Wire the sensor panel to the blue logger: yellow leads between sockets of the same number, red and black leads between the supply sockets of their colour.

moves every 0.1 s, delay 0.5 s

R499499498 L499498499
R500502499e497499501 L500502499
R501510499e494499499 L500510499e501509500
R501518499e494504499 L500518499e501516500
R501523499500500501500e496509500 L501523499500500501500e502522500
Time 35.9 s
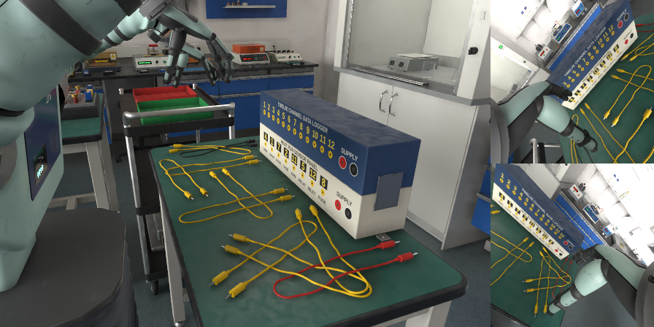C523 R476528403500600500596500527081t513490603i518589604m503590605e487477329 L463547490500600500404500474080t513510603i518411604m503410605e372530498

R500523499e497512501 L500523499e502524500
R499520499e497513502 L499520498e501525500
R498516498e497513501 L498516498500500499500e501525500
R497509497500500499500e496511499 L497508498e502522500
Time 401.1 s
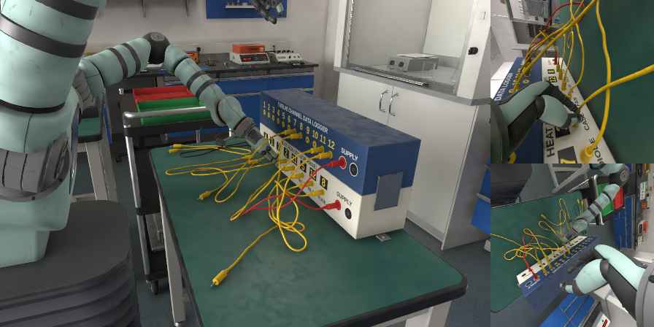C523 R510504422556580480469543585009t513524604i513554605m505537563e458475352 L517603488559577525455505589000t512469605i514456606m505462553e429527524

Lt501491497i501509497m500500499
Lt501492498i501508497
Lt501494498i501506498m500500501
Lt501499499i500500499m500500503
Lt501504499i499492500m500501506
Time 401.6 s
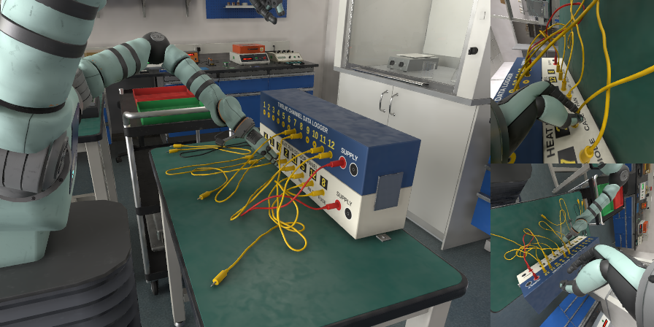C523 R510504422556580480469543585009t513524604i513554605m505537563e458475352 L517603488559577525455505589000t512470605i514456606m505463555e428527524

Lt501505500i499490500m500501506
Lt501505500i499490499
Li499494499
Lt500501500
hold
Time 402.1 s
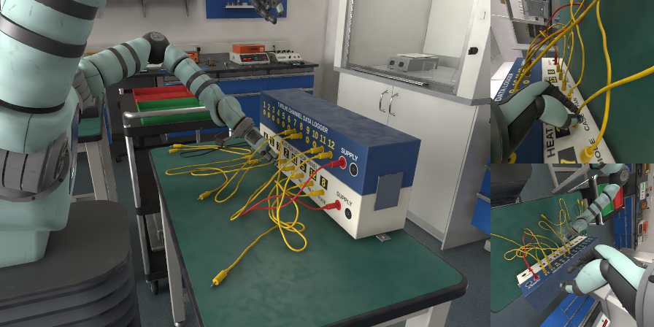C523 R510504422556580480469543585009t513524604i513554605m505537563e458475352 L517603488559577525455505589000t512471605i514456606m505463557e428527524

hold
Li500500501
hold
hold
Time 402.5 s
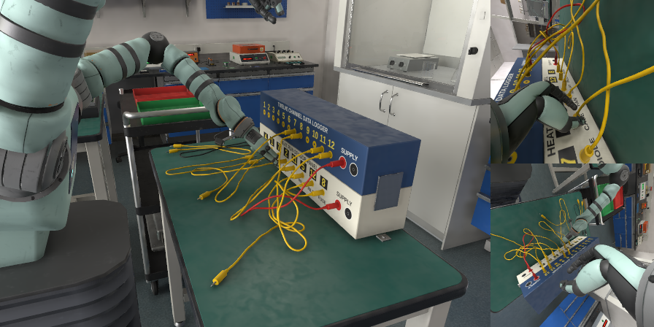C523 R510504422556580480469543585009t513524604i513554605m505537563e458475352 L517603488559577525455505589008t513476605i513446605m505464562e428527524

L498496499
L496493498
L492489496
L486485494
L481483495
L479484499500501501500
L479490509501503501500
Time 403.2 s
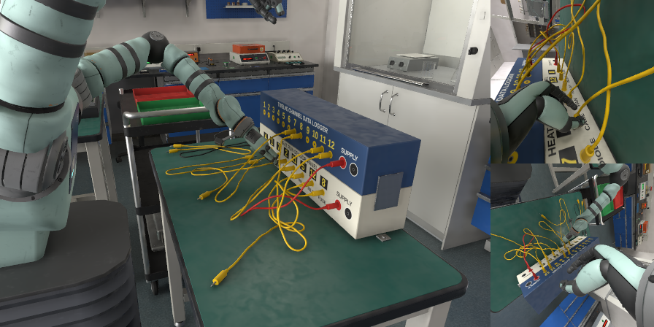C523 R510504422556580480469543585009t513524604i513554605m505537563e458475352 L516602488559577525455505589008t512475605i513445606m505464562e428527524

L482499522502504501500
L486506532502505501500
L488510540503506501500
L490511542503506501500
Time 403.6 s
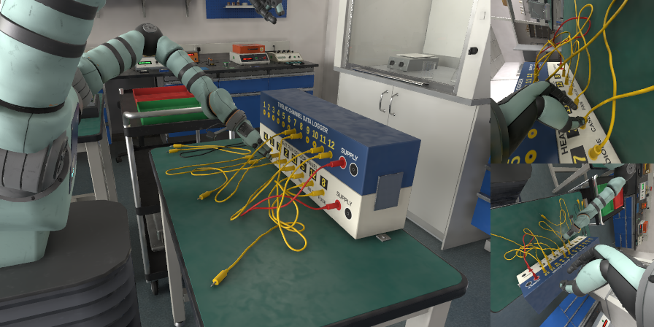C523 R510504422556580480469543585009t513524604i513554605m505537563e458475352 L510597486559577525455505589008t512475605i513446606m505464562e424521525

L491511539503506501500
L492508531502505500500
L494505521501503500500
L497502511
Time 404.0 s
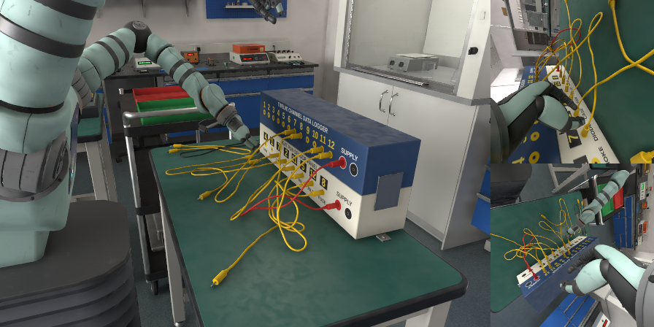C523 R510504422556580480469543585009t513524604i513554605m505537563e458475352 L503597497560577523461502592008t512475605i513446606m505464562e415520529

L499499503501500500500
hold
hold
hold
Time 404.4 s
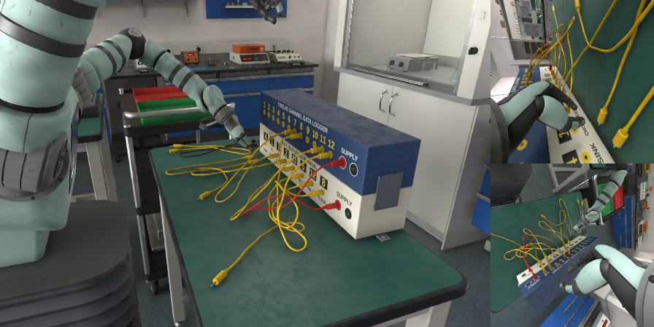C523 R510504422556580480469543585009t513524604i513554605m505537563e458475352 L500602513561576521469499595008t512475605i513446606m505464562e409525534

hold
hold
L500499498
hold
L500498499
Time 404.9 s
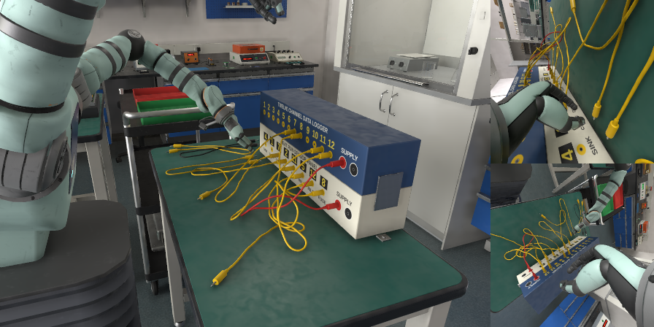C523 R510504422556580480469543585009t513524604i513554605m505537563e458475352 L499603515561576521470498595008t512475605i513446606m505464562e408526534

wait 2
L499502498
L499507498500499500500
L500513498500498500500
L500518499500497500500
L499517499
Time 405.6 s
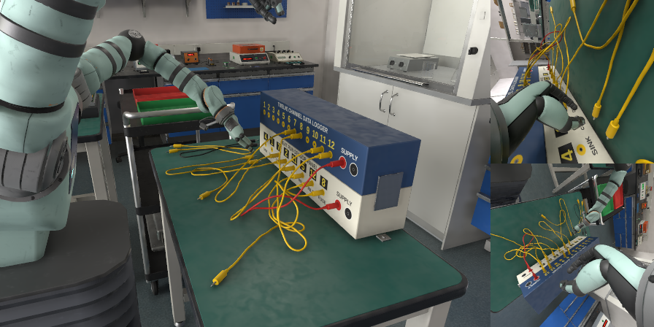C523 R510504422556580480469543585009t513524604i513554605m505537563e458475352 L500603515561576521470498595008t512475605i513446606m505464562e408526534

L499513499
L499508499
L499504499
hold
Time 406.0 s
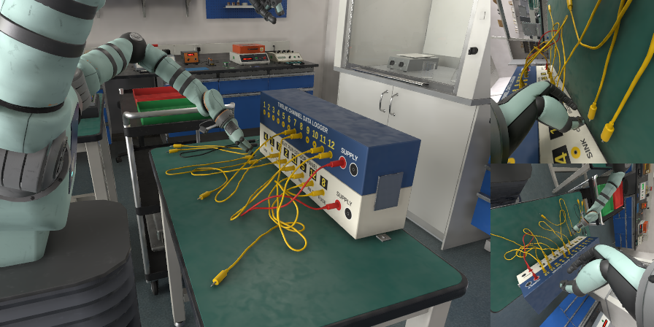C523 R510504422556580480469543585009t513524604i513554605m505537563e458475352 L500607515561576522468498595008t512475605i513446606m505464562e409529535

hold
Li500500499
hold
Lt500497500i500504500
